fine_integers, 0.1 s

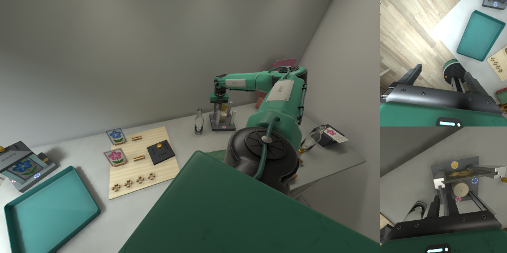R 361 -810 129, -1 0 -100, -82 -57 0, 20. L 591 382 463, 0 0 -100, 0 -100 0, 110. Base. Head -57 44. Camera 99 -70 719, 39 -60 -70, -84 -55 0
36061,-80957,12851,27781,-14623,-96,2031,59052,38234,46274,31411,14,-37,11000,0,0,0,-9927,7753

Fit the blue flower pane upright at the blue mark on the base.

36053,-80892,13690,27782,-14622,-77,2031,59053,38229,46279,31409,13,-35,11000,-1,-2,-2,-9925,7753
